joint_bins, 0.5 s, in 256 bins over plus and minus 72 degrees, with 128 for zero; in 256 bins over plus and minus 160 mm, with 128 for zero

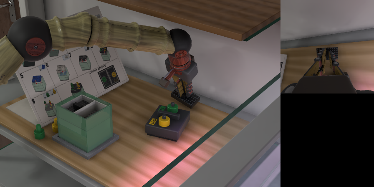R joints 13 36 12 59 29 53 -37, 874 -86 928, 44 30 -85, 23 -95 -21, 11. Torso joints 21. Base. Camera -50 -1042 1681, 53 69 -50, 79 -61 0

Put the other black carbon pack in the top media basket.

127 95 135 162 130 112 162 0 128 128 128 128
